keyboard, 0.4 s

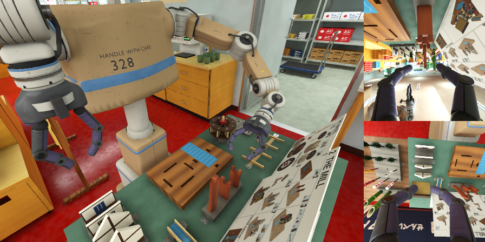R -207 235 251, 0 100 0, 69 -1 73, 26, tips 0 -22 146, 0 21 146. L 179 423 442, -63 42 -65, 72 0 -69, 51, tips 0 34 146, 0 -34 146. Base. Camera 597, -2 55 84, 100 4 0

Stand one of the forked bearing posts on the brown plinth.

R> d1 w1 L> d1 w1 B 1 -2 -0.9
